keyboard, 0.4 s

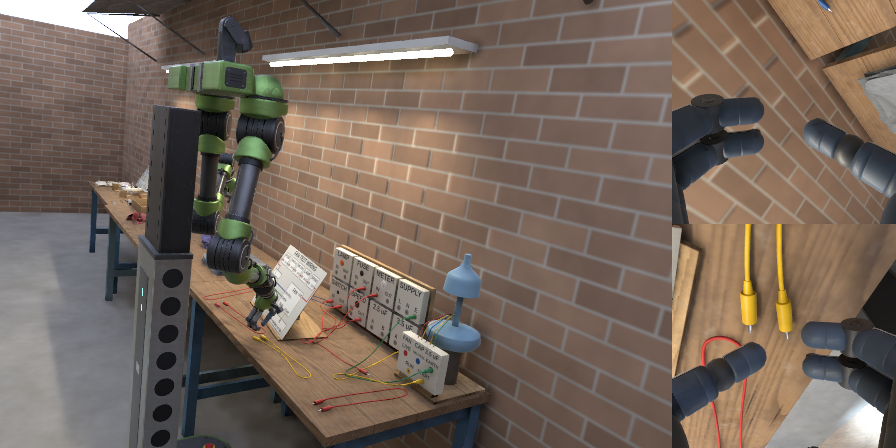R -185 754 1752, -14 98 11, -55 2 -83, 21, tips 0 -20 129, 12 19 131, -12 19 131. L -364 388 2290, 64 66 39, -77 55 33, 24, tips 0 21 130, 12 -20 131, -12 -20 131. Base. Camera 808, 2 19 98, 99 -13 0

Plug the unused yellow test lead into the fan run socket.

R> a1 f26 s1 i2 e1 l1 x3 thumb 0 -1 2 index 0 1 1 middle 0 1 1
